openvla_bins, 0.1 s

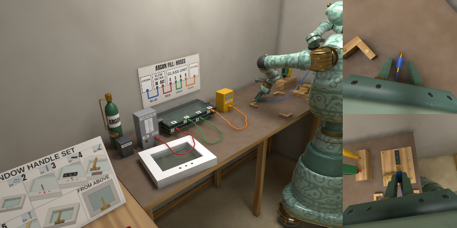R 1027 -367 1694, 46 61 64, 65 27 -71, 14. L 652 -115 1816, -39 74 54, 33 -44 84, 38. Base. Camera 749, -9 -90 -43

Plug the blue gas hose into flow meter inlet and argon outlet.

128 128 128 128 128 128 0 128 129 128 128 128 128 89 128 128 128
